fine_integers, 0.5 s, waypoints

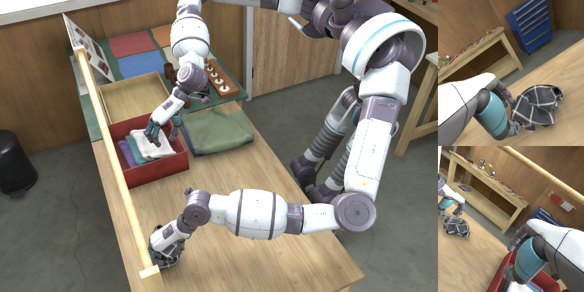R 735 -49 234, 17 4 -98, 96 22 18, 38, tips 21 29 153, 30 87 155, 6 88 154. L 839 309 63, 0 -1 -100, -100 -4 0, 46, tips 21 -25 153, 30 -91 154, 6 -91 155. Base. Camera 868 1005 1221, -22 -67 -71, -94 35 -4
73514,-4909,23374,18880,23651,2134,3837,2136,2860,15327,2996,8702,15474,568,8772,15416,83871,30922,6311,22595,-21756,83,4622,2140,-2473,15300,2953,-9132,15443,557,-9137,15473,0,0,0

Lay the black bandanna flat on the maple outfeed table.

73498,-4907,23404,18879,23651,2134,3875,2120,2807,15308,3000,8686,15455,567,8724,15416,83790,31141,3714,22723,-21694,-16,4645,2155,-2442,15302,2947,-9062,15438,561,-9144,15468,-3,4,4
